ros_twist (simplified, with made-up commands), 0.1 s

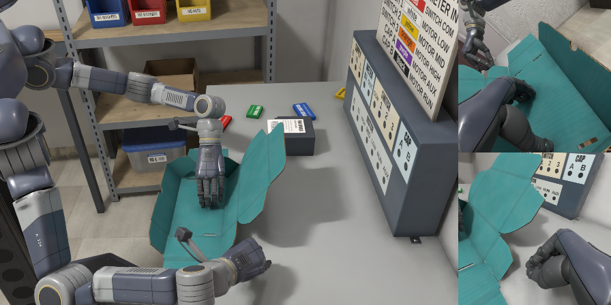R 499 -397 839, 12 54 -84, 95 20 26, 0, tips 14 39 124, 21 48 125, 4 50 125, -12 51 122, -28 90 109. L 473 -132 816, 0 -1 -100, 31 95 -1, 83, tips 15 4 124, 21 -96 126, 4 -94 124, -12 -96 122, -28 -96 106. Base. Camera 340 -992 1614, 18 77 -61, 96 -26 -4

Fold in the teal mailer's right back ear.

right_twist: {linear: {x: -0.011, y: 0.139, z: -0.039}, angular: {x: 0.01, y: 0.00, z: -0.09}}
right_gripper: {position: 0.000}
right_thumb: {thumb_x: 0.000, thumb_y: 0.000, thumb_z: 0.000}
right_index: {index_x: 0.000, index_y: 0.000, index_z: 0.000}
right_middle: {middle_x: 0.000, middle_y: 0.000, middle_z: 0.000}
right_ring: {ring_x: 0.000, ring_y: 0.000, ring_z: 0.000}
right_little: {little_x: 0.000, little_y: 0.000, little_z: 0.000}
left_twist: {linear: {x: 0.000, y: 0.001, z: -0.019}, angular: {x: 0.00, y: 0.00, z: 0.00}}
left_gripper: {position: 0.082}
left_thumb: {thumb_x: 0.000, thumb_y: 0.000, thumb_z: 0.000}
left_index: {index_x: 0.000, index_y: 0.000, index_z: 0.000}
left_middle: {middle_x: 0.000, middle_y: 0.000, middle_z: 0.000}
left_ring: {ring_x: 0.000, ring_y: 0.000, ring_z: 0.000}
left_little: {little_x: 0.000, little_y: 0.000, little_z: 0.000}
cmd_vel: {linear: {x: 0.000, y: 0.000}, angular: {z: 0.00}}
